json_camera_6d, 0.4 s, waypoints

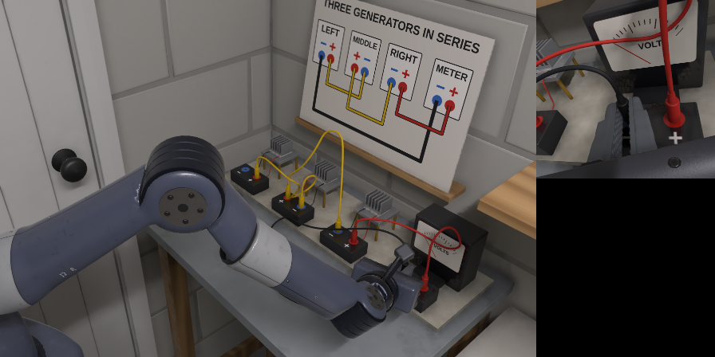R 250 169 999, 52 -13 84, 83 32 -47, 10. Camera 760, 0 -83 -56
{"arm": {"position": [0.250, 0.169, 0.999], "rotation": [0.207, -0.941, -0.269, 0.826, 0.315, -0.467], "gripper": 0.010}}

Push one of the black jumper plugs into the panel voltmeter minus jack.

{"arm": {"position": [0.249, 0.179, 1.006], "rotation": [0.213, -0.942, -0.259, 0.827, 0.315, -0.466], "gripper": 0.000}}
